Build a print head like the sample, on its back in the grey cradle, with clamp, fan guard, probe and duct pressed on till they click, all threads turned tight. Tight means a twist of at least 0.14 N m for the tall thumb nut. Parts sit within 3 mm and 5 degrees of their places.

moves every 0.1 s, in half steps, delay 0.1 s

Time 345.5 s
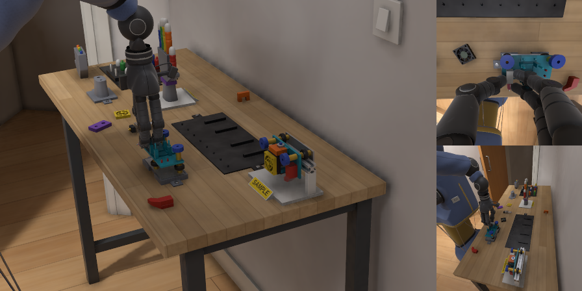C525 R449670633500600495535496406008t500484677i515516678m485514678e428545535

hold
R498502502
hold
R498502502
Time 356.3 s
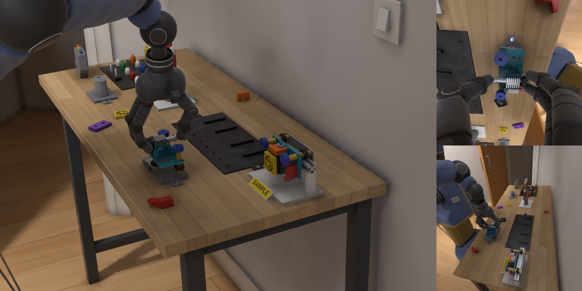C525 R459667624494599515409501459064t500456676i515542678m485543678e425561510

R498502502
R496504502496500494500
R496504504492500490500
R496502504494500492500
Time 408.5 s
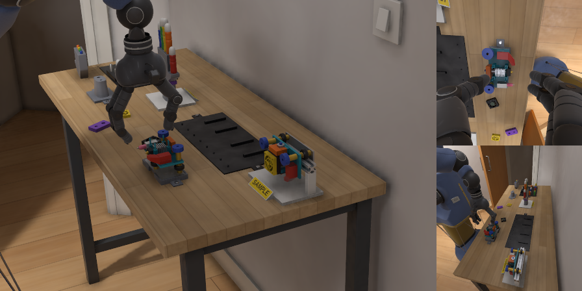C525 R451659622500600500408500460074t500452675i515549678m485549678e419546519

R491500560500534500500t500511486i500489485m500488485
R489500572500546500500t500507497i500499502m500499502e529492559
R488498582500554500500t500497504i500498496m500499496e529490569
R486498587500560500500t500497501i500497495m500497495e533498574
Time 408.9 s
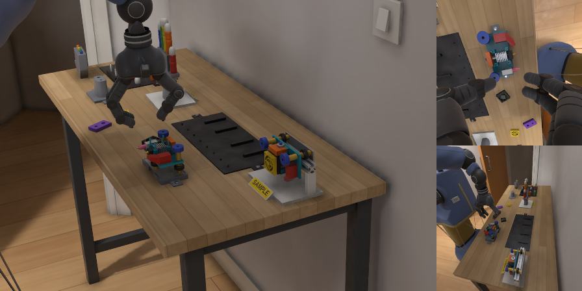C525 R449659638500600499400500493050t500464664i515537667m485537667e426544534

R486506589502562500500t500499496i500497493m500497493e537506574
R486518587502560498500t500504495i500501500m500501500
R489542572502554498500t500506498i500497499m500497499
R492562554502544500500t500500499i500500499m500499499
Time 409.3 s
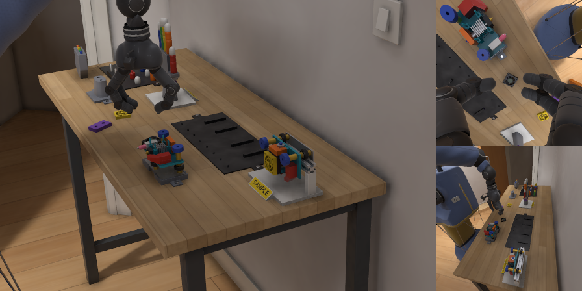C525 R447663654500600499405501532047t500464660i515534661m485535661e432544548

R495566530502524500500t500500501i500498499m500498499e541540532
R497560512t500499499i500501500m500501500e529534517
R496546504e522528505
R496532502e518522501
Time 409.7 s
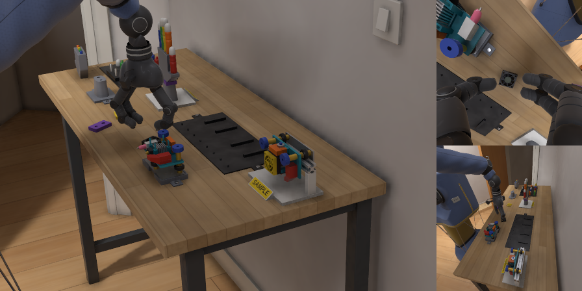C525 R446677660500600499411500546045t500465659i515533660m485533660e440551557

R498516500e510514498
R500506500500500500500
hold
hold
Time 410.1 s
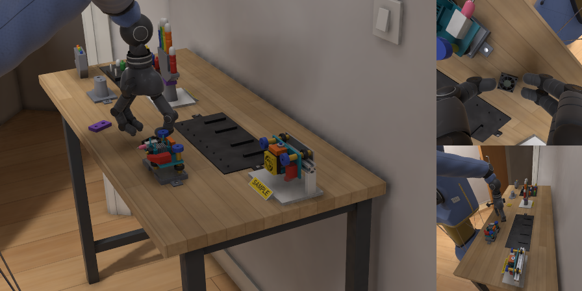C525 R446680660500600500411500546045t500465659i515533660m485533660e442554558

hold
R498516502
R500534502
R500534502
R498524502
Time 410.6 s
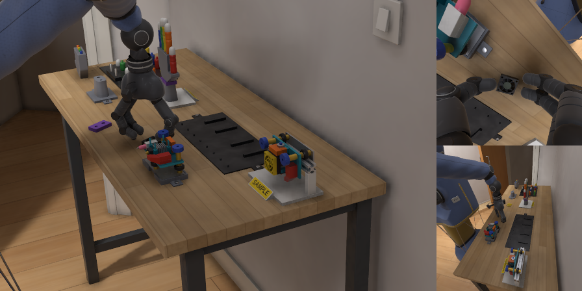C525 R447685660500600500411500546045t500465659i515533660m485533660e445557559

R496514500
hold
R498500500
hold
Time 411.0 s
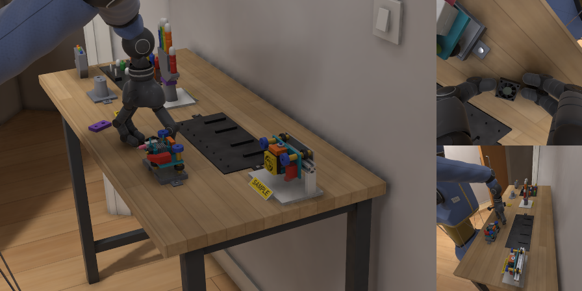C525 R446688660500600500411500546045t500465659i515533660m485533660e446559559

hold
Rt500507500i500495500m500495500
Rt500510500
Rt500506500m500495500
Rt500503500i500495501m500495501
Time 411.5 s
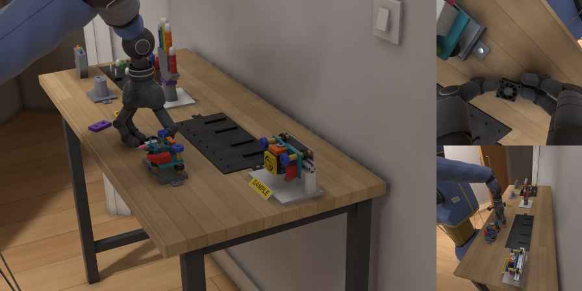C525 R446688660500600500411500546035t500472659i515529660m485530660e446559559

Rt500497499m500500501
Rt500498499i500501500m500499500
Rt500501499i500501499m500499499
Rt500503499i500499499m500497499
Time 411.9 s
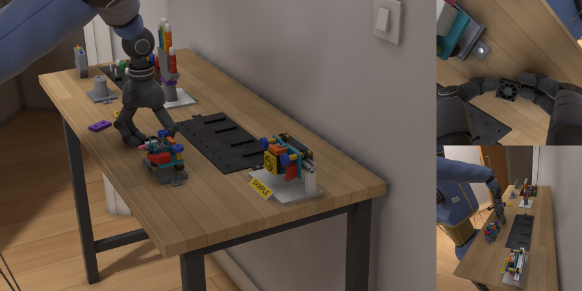C525 R446688660500600500411500546035t500470658i515527660m485529660e446559559

hold
R498498502t500503499m500496499
Ri500498499
Rt500503499
Ri500499500
R498490502
R498476502t500503499e490486496
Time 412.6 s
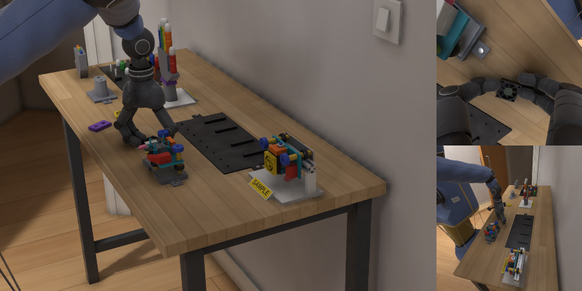C525 R446688660500600500411500546032t500472658i515524659m485529660e446559559

R498460502i500499500e482478491
R498444502e479474487
R498430496500502500500e473470479
R501418488500506500500e467464470
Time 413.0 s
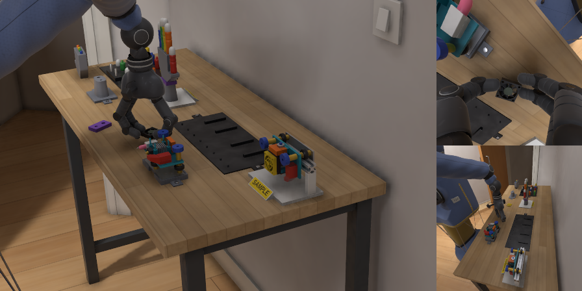C525 R446680660500600500411500546031t500472658i515524659m485529660e442554558

R505422470498512500500e466470456
R508434446498520500500e465482438
R513456425498524500500e469496423
R516478413500526500500e474506415
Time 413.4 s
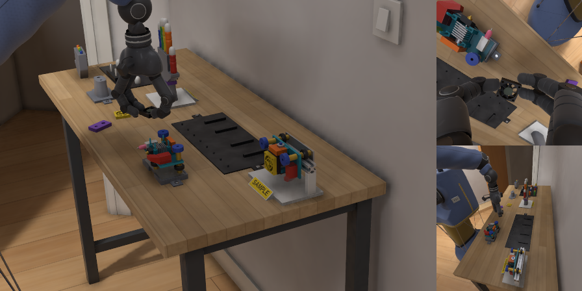C525 R448664653500600500416501554031t500472658i515523659m485529660e434547548

R516494411498526502500e478516417
R516498411498524502500e478520421
R516500421498520500500e479520429
R513504433498516498500e483518443
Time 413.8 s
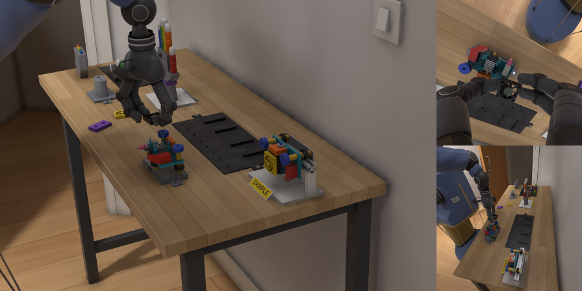C525 R452662633499600500428500569031t500472658i515523659m485529660e428550529

R506510454496512500500
R501518476
R500518492
R500508498
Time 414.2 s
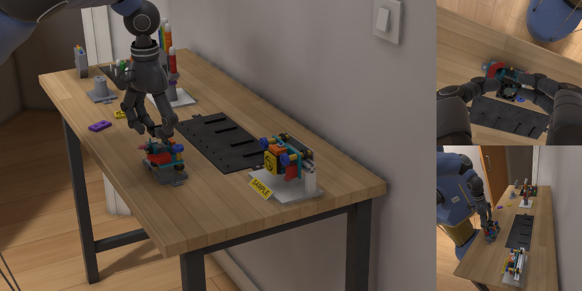C525 R454664622499600499434500575031t500472658i515523659m485529660e426553520

R498500502500500498500
hold
R498498502
hold
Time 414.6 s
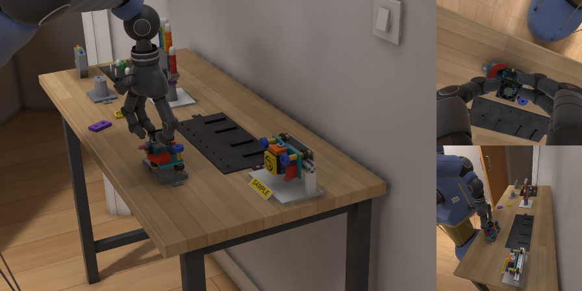C525 R454666622500600499434501575031t500472658i515523659m485529660e427554520

hold
R498500500
R496502500
R496504500500502500500
hold
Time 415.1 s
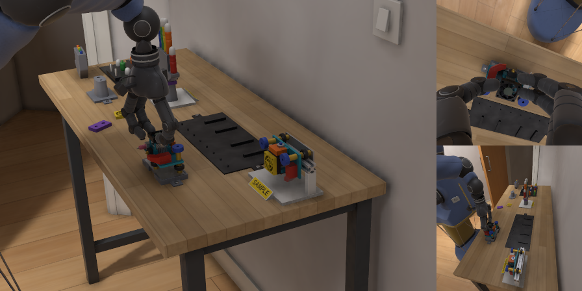C525 R454667622500600499434501575031t500472658i515523659m485529660e427554520

R498502502
R498502502
R498502502
R498502500
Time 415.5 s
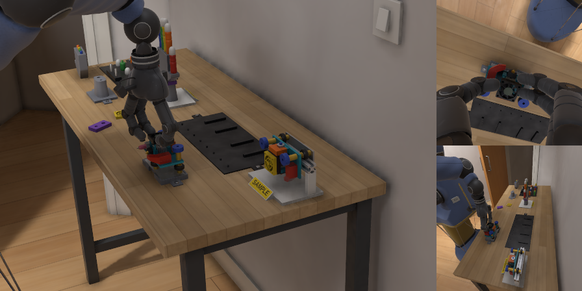C525 R454668622500600499435501576031t500472658i515523659m485529660e428555520

hold
R498498502
hold
hold
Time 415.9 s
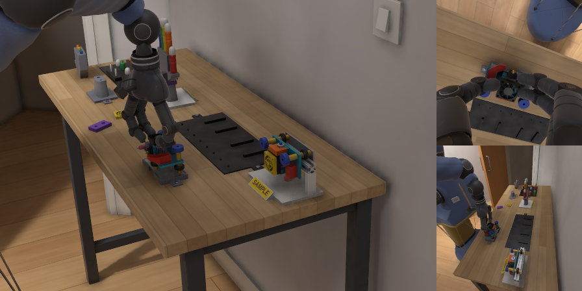C525 R454668622500600499435501576031t500472658i515523659m485529660e428555520

R498500502
R498504502
R498506500
R498506500
R498504502
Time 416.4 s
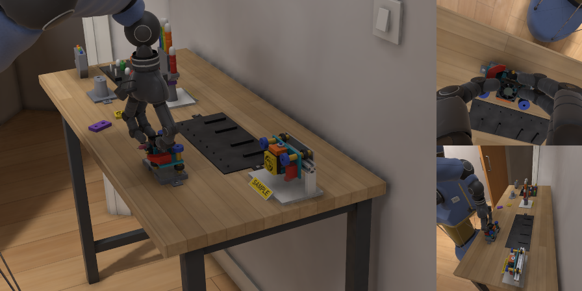C525 R454669622500600499435501576031t500472658i515523659m485529660e428556520

R498504502
hold
hold
hold
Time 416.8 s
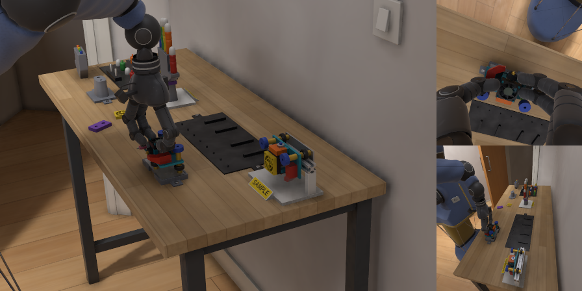C525 R454671622500600499435501576031t500472658i515523659m485529660e429557520

Rt500502499m500498500
Rt500501500m500499500
Rt500498500i500502500m500501500
Rt500497500i500503500m500503499
Rt500496500i500505500m500504499
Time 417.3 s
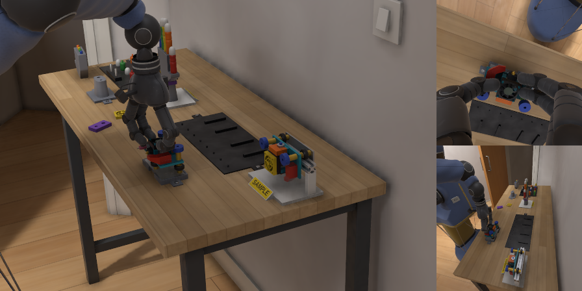C525 R454671622500600499435501576033t500471658i515524659m485530660e429557520

Rt500495500i500508500m500505501
Rm500502500
Ri500505501
hold
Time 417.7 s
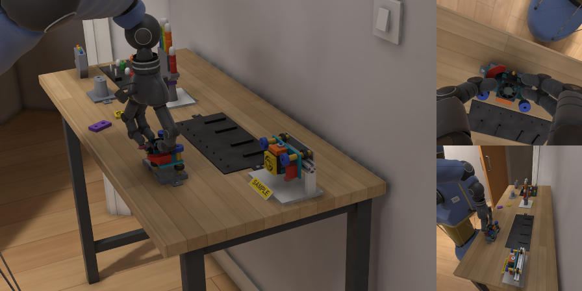C525 R454671622500600499435501576044t500466658i515531659m485534660e429557520

hold
R498494502
R498486502
R498478502
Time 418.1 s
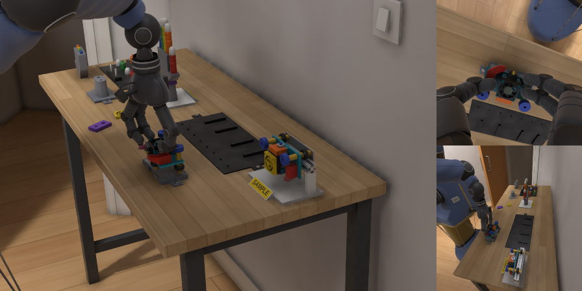C525 R454670622500600499435501576045t500465658i515533660m485533660e428556520

R498470502e486488493
R498474502e488490495
R498486502e496498496
Re500502496
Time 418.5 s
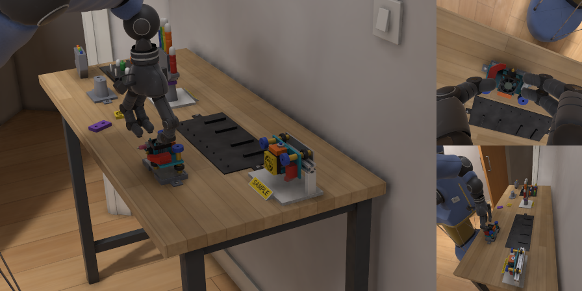C525 R454665622500600499435501576045t500465658i515533660m485533660e426554519

R498498502
hold
R494490508t500499500i500501500
R491480522
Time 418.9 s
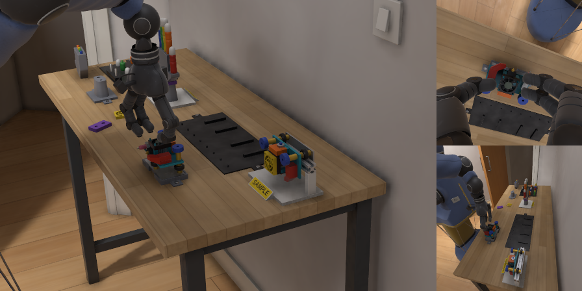C525 R454665622500600499435501576045t500465658i515533660m485533660e426554520

R484478543500504500500
R477488565500508500500e518486549
R470496583500510500500e525486565
R466498595500512500500e528488577
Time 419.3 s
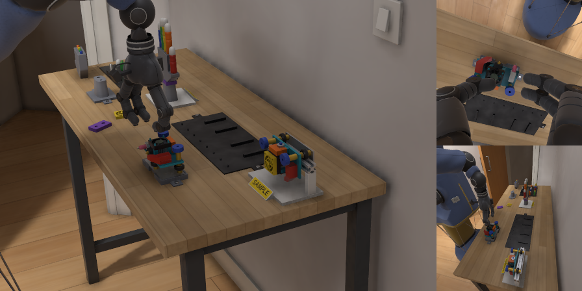C525 R451662633500600499438501578046t500464658i515534660m485533660e428550527

R463500600502514500500e528490583
R463500602502516500500e528492585
R463496602502516500500e526494587
R463498602502514500500e522496589
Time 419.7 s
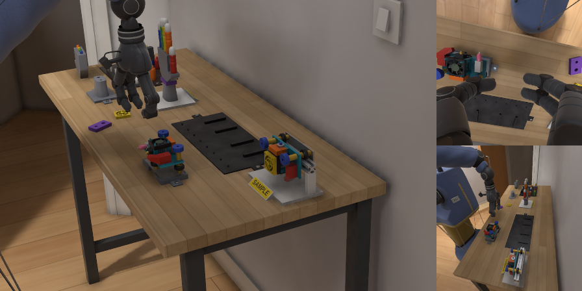C525 R442662657500600499448501586046t500464658i515534660m485533660e435546552

R463498600502514500500e518498591
R463498600502514500500e516500591
R463498602502514500500e514502593
R463498602502514500500e510504593
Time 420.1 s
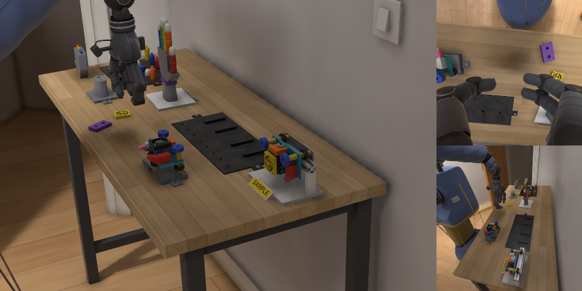C525 R434662679500600499458501591046t500464658i515534660m485533660e438545574

R463500602502514500500e506506592
R461500602502514500500e504508594
R464512596502514500500e506514592
R468534589502514500500e510526589
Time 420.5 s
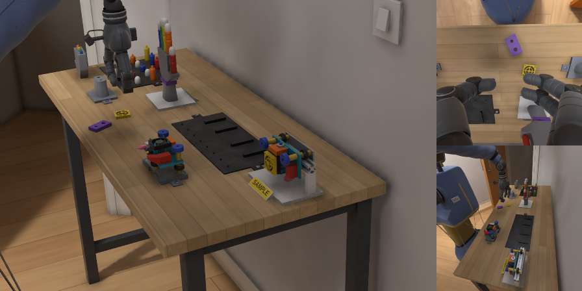C525 R428663699500600499467501594046t500464658i515534660m485533660e438545591

R477552567502510498500
R486564539
R493560516
R496546504502500500500
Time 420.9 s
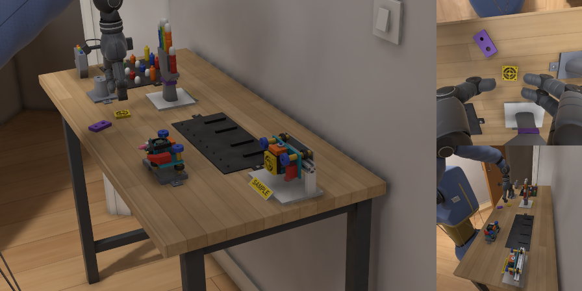C525 R423676711500600499472501596046t500464658i515534660m485533660e441553609

R498526502
R498512500
hold
hold
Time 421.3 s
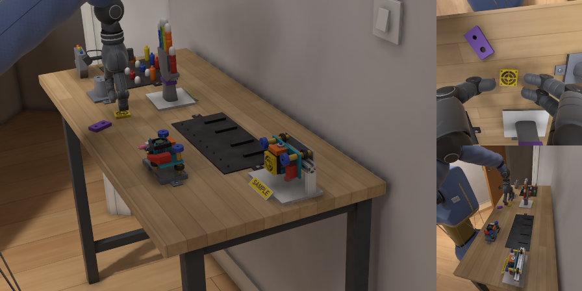C525 R423680711500600500472500596046t500464658i515534660m485533660e443556610

hold
R498514502
R498532502e510516510
R498534500
R498524500
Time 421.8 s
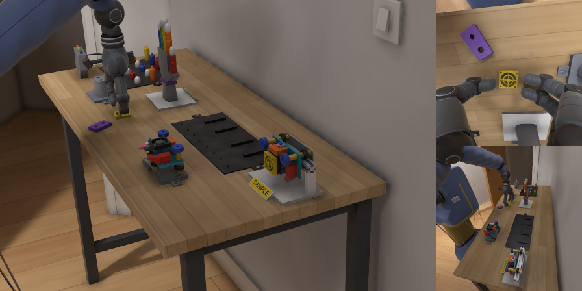C525 R423685711500600500472500596046t500464658i515534660m485533660e444558611

R498514502
R498506502
hold
hold
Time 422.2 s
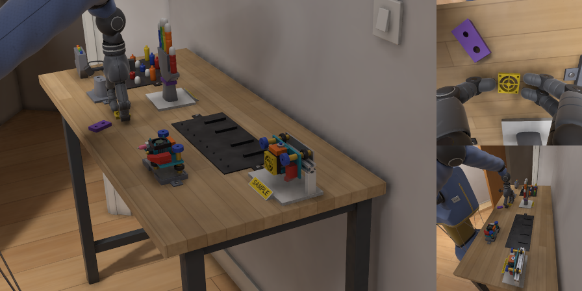C525 R423688711500600500472500596046t500464658i515534660m485533660e445560612

Rt500503500i500496500m500496500
Rt500504500i500495500
Rm500496500
Rt500506500i500495500m500496500
Ri500496500m500496500
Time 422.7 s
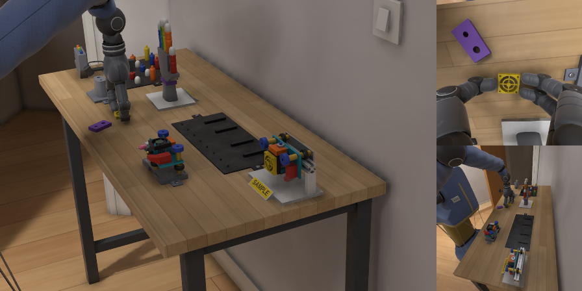C525 R423688711500600500472500596039t500468658i515530660m485530659e445560612

Rt500499500i500499500m500496500
Rt500500499m500499500
Rt500502498i500498499m500499499
Rt500504498
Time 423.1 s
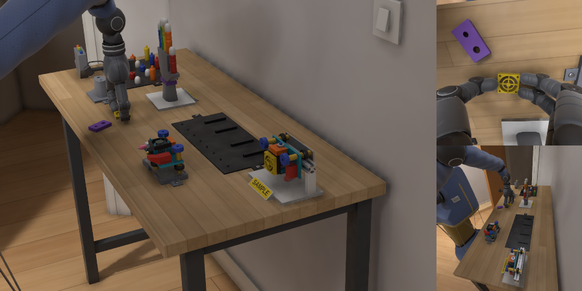C525 R423688711500600500472500596036t500469658i515528660m485528660e445560612

Rt500504499i500497499m500498499
Rm500497499
hold
hold
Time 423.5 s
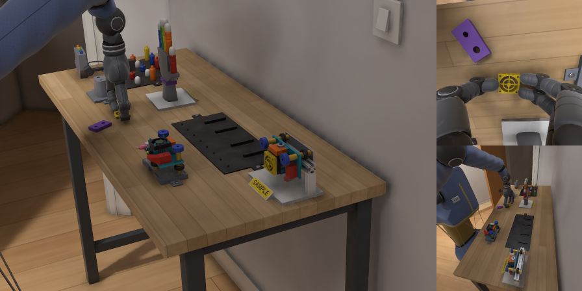C525 R423688711500600500472500596035t500470658i515528660m485528660e445560612

R498482502i500497499
R498464502
R496444500
R498430498e477462479
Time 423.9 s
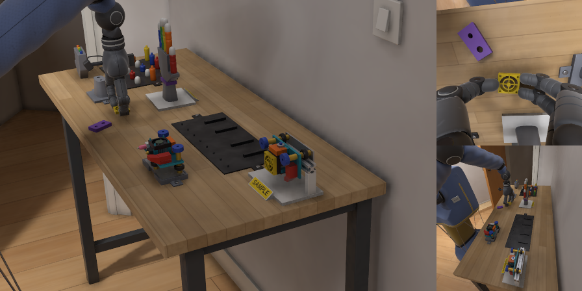C525 R423683711500600500472500596035t500470658i515528660m485528660e444558611

R505416486e472452465
R509412470500498500500e474454449
R521430443500496500500e485466427
R530456421498496500500e496480412
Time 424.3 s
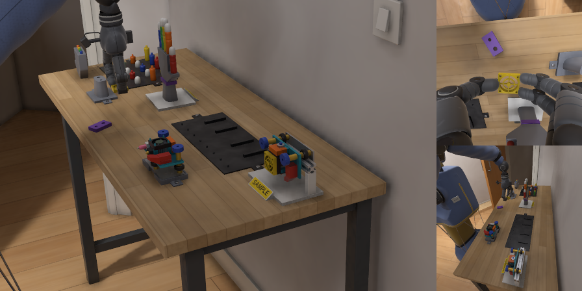C525 R425665706501600501471500596035t500470658i515528660m485528659e439548602

R534480407498496502500e502494406
R536492404498496500500e504500404
R536498404498494500500e502504404
R534498403e498506406
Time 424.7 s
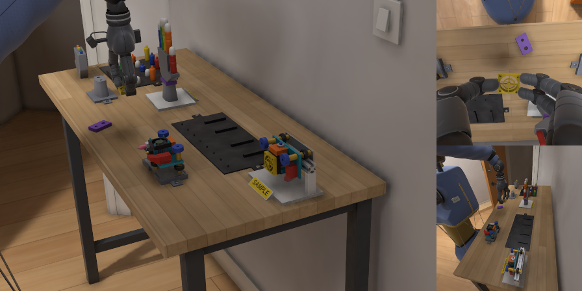C525 R434662683500600500467500595035t500470658i515528660m485528659e438545576

R534500403498496500500e496506406
R536498406498496500500e492508406
R536498404498496500500e488510407
R534498403498496498500e484512407
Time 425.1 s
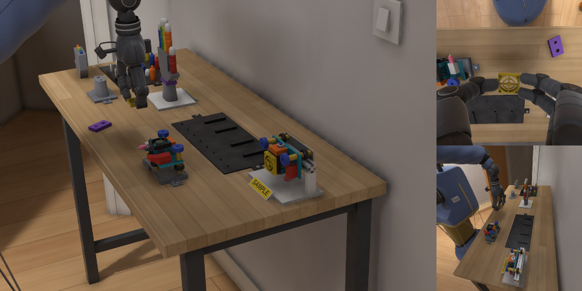C525 R442662664500600500465500594035t500470658i515528660m485528659e437547560

R534496403498494498500e482512409
R536496404e480516411
R534496405498496500500e478518415
R532500407498496500500e478518421
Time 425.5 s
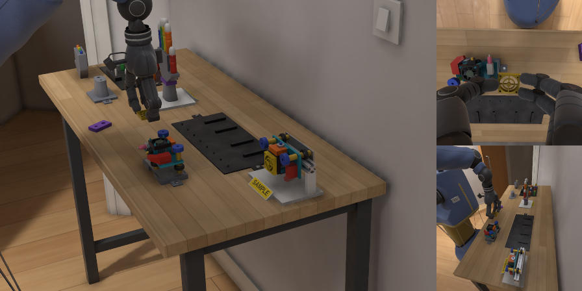C525 R451662640500600500461500592035t500470658i515528660m485528659e431550534

R530500419498496500500e479518431
R525504435e484518447
R514514461
R505520482
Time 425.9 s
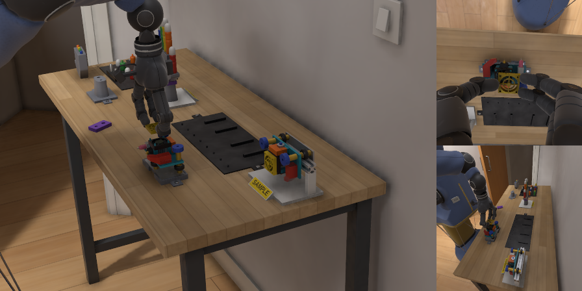C525 R456663626500600500460500591035t500470658i515528660m485528659e428553523

R500514496
R500504500498500498500
R498500502
hold
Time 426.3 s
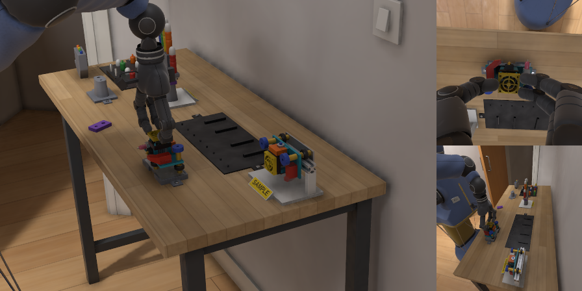C525 R457666624500600499459501591035t500470658i515528660m485528659e429555521

hold
hold
R498500500500498500500
R498502500502498500500
R500502500
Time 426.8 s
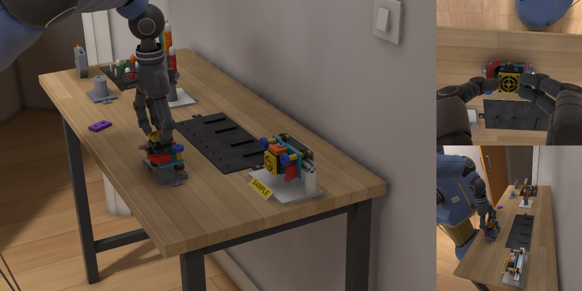C525 R457666624500600500459500591035t500470658i515528660m485528659e429556521

R500502500
R498502502
hold
R498500502
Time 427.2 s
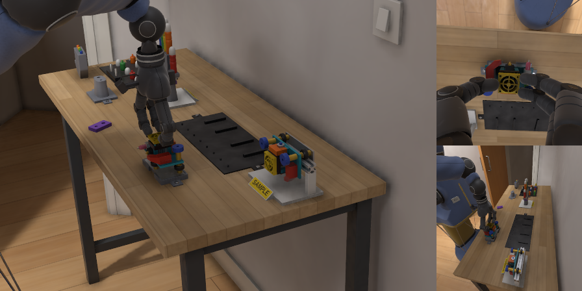C525 R457667624500600500459500591035t500470658i515528660m485528659e429556520

R498502500
hold
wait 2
Rt500502500i500498500m500498500
Rt500501500i500499500m500499500
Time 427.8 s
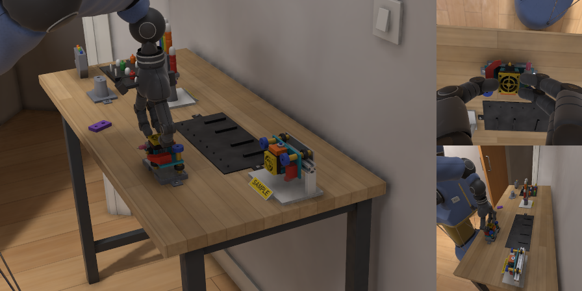C525 R457668624500600500459500591035t500470658i515528660m485528659e429557520

Rt500498500i500502500m500502500
Rt500497500i500503500m500503500
Rt500496500i500504500m500504500
Rt500496500i500504500m500504500
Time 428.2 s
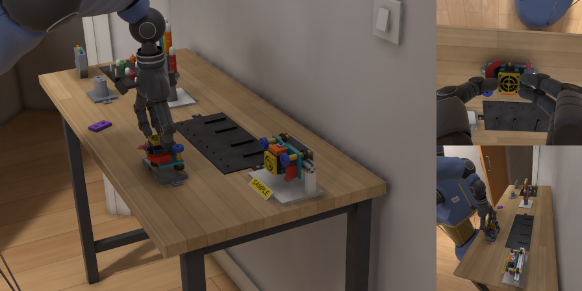C525 R457668624500600500459500591038t500468659i515529660m485529660e429557520

Ri500503500m500503500
Ri500502500m500502500
R498494502
R498488502
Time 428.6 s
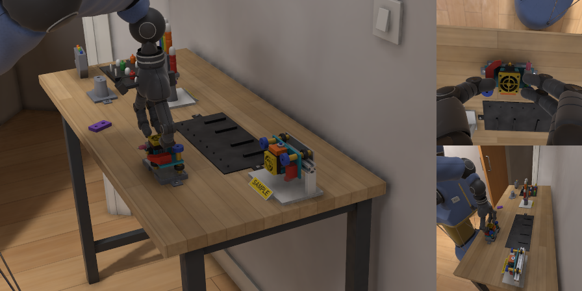C525 R457668624500600500459500591046t500465658i515533660m485533660e429557520

R498482502
R498476502
R498478502
R496486502
